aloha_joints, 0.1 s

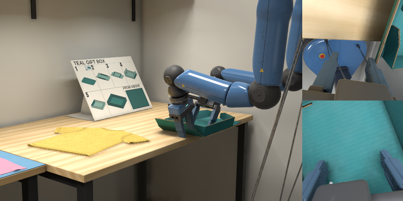R joints 3 -2 97 28 -89 -75, 454 -129 20, 14 46 -88, 96 -28 0, 94. L joints -2 -5 107 22 -103 1, 397 122 45, -3 -37 -93, -11 -92 37, 49. Torso joints 700. Base. Camera -302 1498 414, 52 -84 -17, -85 -53 0
[-0.037, -0.080, 1.870, 0.392, -1.795, 0.012, 0.53, 0.048, -0.031, 1.702, 0.485, -1.546, -1.311, 1.00, 0.700, 0.000, 0.000, 0.000]

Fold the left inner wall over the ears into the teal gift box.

[-0.106, -0.072, 1.913, 0.350, -1.821, 0.084, 0.53, 0.044, -0.029, 1.672, 0.479, -1.523, -1.319, 1.00, 0.699, 0.000, 0.000, 0.000]
